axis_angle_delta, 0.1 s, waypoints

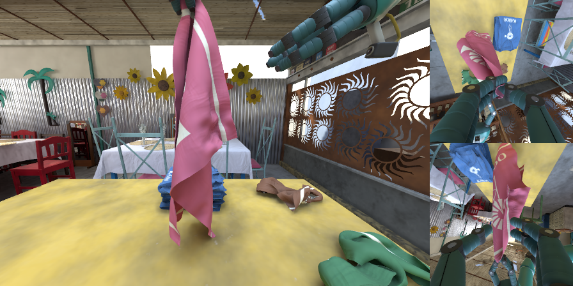R 451 -104 1195, 26 82 -51, -96 16 -23, 30, tips 0 -24 145, 12 23 147, -12 23 146. L 473 53 1290, 41 -25 -88, 91 5 41, 0, tips 0 2 144, 12 2 145, -12 -4 147. Base. Head 0 10. Camera 201 0 1100, 98 0 -17, 0 -100 0

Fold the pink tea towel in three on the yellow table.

right position: -2.0 -1.0 -3.0; rotation: 0.74 0.15 -0.66 14.2; gripper: 3.0; thumb: 0.0 -0.1 0.1; index: 0.0 0.0 0.0; middle: 0.0 0.0 0.0
left position: 0.1 0.0 -0.1; rotation: -1.00 0.09 0.05 0.5; thumb: 0.0 -2.2 -1.4; index: 0.0 1.6 -0.9; middle: 0.0 2.2 -1.2
base: 0.0 0.0 0.0
head: 0.0 0.9
